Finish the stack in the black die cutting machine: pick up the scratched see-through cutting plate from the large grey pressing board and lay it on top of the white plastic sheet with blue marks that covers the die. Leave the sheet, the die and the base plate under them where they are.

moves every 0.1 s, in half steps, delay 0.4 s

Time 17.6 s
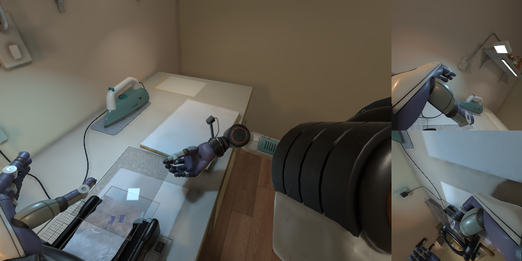C539 R477606343420466450459591503000t516542622i521555621m504553622r488551617l473554607e605612347 L439566303516515598593532480093t515510622i521397619m504395623r487394619l472398598e522607228

R499510496509500478500e486476532
R499508498508500483500e487476530
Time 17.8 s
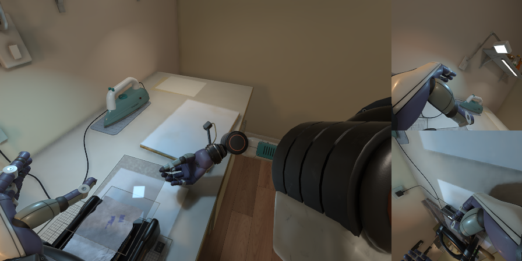C539 R476609339419469450462592505000t516542622i521555621m504553622r488551617l473554607e604612347 L439566303516515598593532480093t515510622i521397619m504395623r487394619l472398598e522607228

R500504500507500489500e490480524
Rt499528483
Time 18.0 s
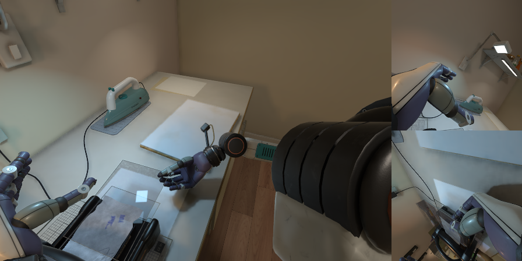C539 R475611337417477449468595508000t516542622i521556621m504553622r488551617l473554607e603609351 L439566303516515598593532480093t515510622i521397619m504395623r487394619l472398598e522607228

R500500500500500498500
hold
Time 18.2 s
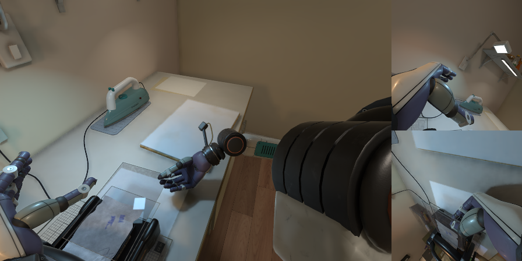C539 R475613336416486448477597512000t516542622i521556621m504553622r488551617l473554607e602607354 L439566303516515598593532480093t515510622i521397619m504395623r487394619l472398598e522607228

hold
R503498497
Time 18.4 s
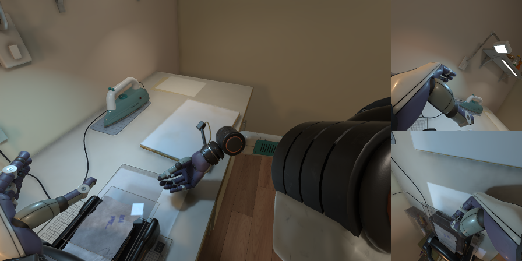C539 R474613336415491448481597514000t516543622i521556621m504553622r488551617l473554607e601605357 L439566303516515598593532480093t515510622i521397619m504395623r487394619l472398598e522607228

R503498495
R502498490500502500500
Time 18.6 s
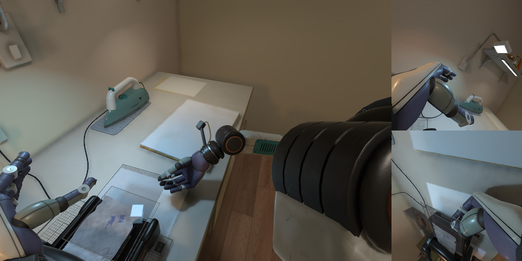C539 R474614336415492448482597514000t516543621i521556621m504553623r488551617l473554607e601604357 L439566303516515598593532480093t515510622i521397619m504395623r487394619l472398598e522607228

R503500488500504500500
R501500488
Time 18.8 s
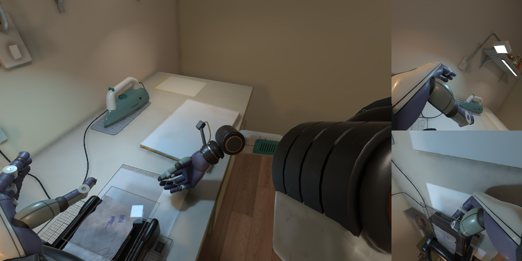C539 R474614336415492448482597514000t516543621i521556621m504553623r488551617l473554607e600604357 L439566303516515598593532480093t515510622i521397619m504395623r487394619l472398598e522607228

R498500489
hold
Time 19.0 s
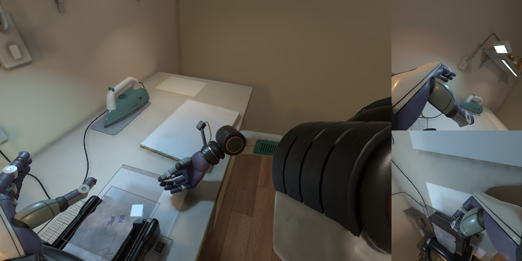C539 R475614336415492448482597514000t515543621i521556621m504553623r488551617l473554607e601605357 L439566303516515598593532480093t515510622i521397619m504395623r487394619l472398598e522607228

R500498498
hold
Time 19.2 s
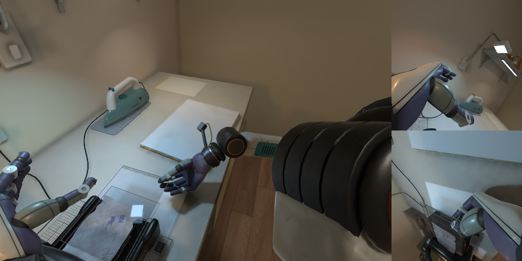C539 R475614334414492450483597514000t515543621i521556621m504553623r488551617l473554607e601605356 L439566303516515598593532480093t515510622i521397619m504395623r487394619l472398598e522607228

hold
R499500496500502500500e499498504
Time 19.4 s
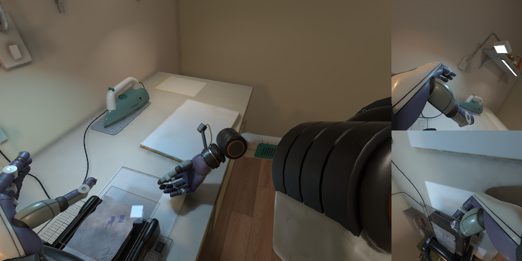C539 R475614333414492450483597515000t515543621i521556621m504553623r488551617l473554607e601606355 L439566303516515598593532480093t515510622i521397619m504395623r487394619l472398598e522607228

R496500491e496494507
R495498486e494492507
R494498482e493492504
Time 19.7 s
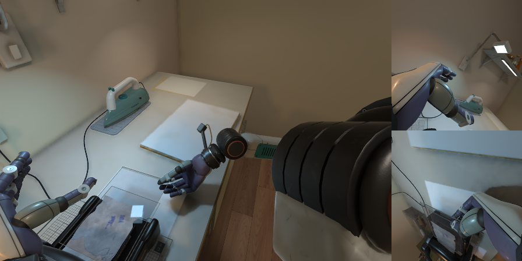C539 R475614333414492450483597514000t515543621i521556621m504553623r488551617l473554607e601606355 L439566303516515598593532480093t515510622i521397619m504395623r487394619l472398598e522607228

R493498480e491494504
R493500480e491494504
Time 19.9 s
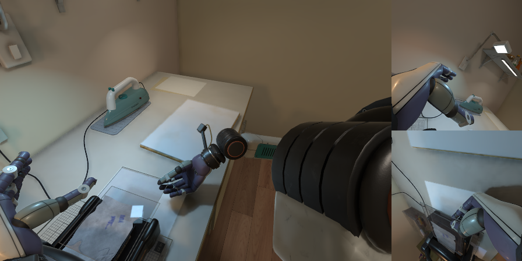C539 R474614333414492450483597514000t515543621i521556621m504553623r488551617l473554607e601606355 L439566303516515598593532480093t515510622i521397619m504395623r487394619l472398598e522607228

R494500482e490494506
R495498486e492492506
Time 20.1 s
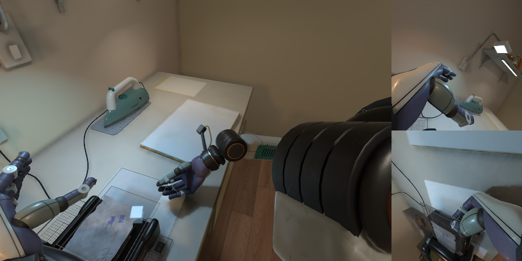C539 R474614332414492450483597515000t515543621i521556621m504553623r488551617l473554607e600605356 L439566303516515598593532480093t515510622i521397619m504395623r487394619l472398598e522607228

R498498493e495494503
Rt498527484
